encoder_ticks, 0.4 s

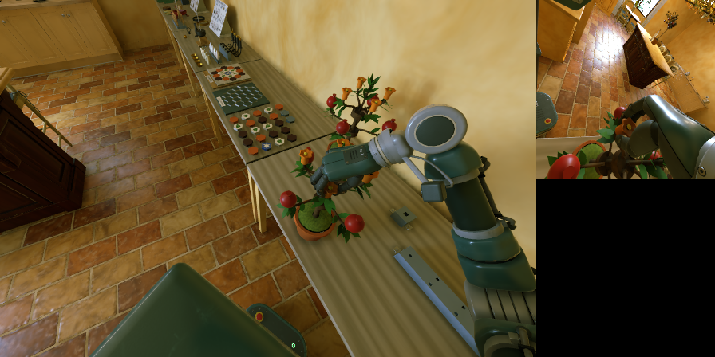R joints 58 20 -46 108 94 -95 -45, 408 64 1212, 5 9 -99, -51 86 5, 16, tips 15 31 124, 24 62 126, 6 60 125, -10 43 56, -22 42 51. Torso joints 881. Base. Camera 116 39 1594, 50 34 -79, 56 -83 0
2708,2280,1527,3272,3116,962,1541,16,15,31,124,24,62,126,6,60,125,-10,43,56,-22,42,51,881,0,0,2048

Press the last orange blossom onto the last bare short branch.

2708,2280,1527,3273,3116,962,1541,54,15,12,124,24,81,126,6,82,125,-10,40,61,-21,40,55,881,0,0,2048
